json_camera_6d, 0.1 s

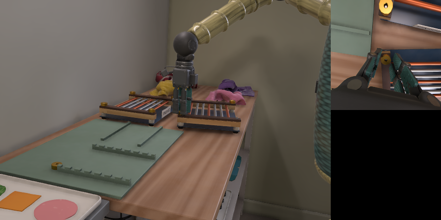R 61 -7 1221, -4 97 24, 43 -20 88, 32. Base. Camera 366, 5 -97 -24
{"arm": {"position": [0.061, -0.007, 1.221], "rotation": [-0.904, -0.142, 0.404, 0.426, -0.202, 0.882], "gripper": 0.032}, "base": [0.000, 0.000, 0.000]}

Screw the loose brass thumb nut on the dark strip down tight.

{"arm": {"position": [0.060, -0.007, 1.222], "rotation": [-0.999, -0.044, -0.007, 0.004, -0.244, 0.970], "gripper": 0.032}, "base": [0.000, 0.000, 0.000]}
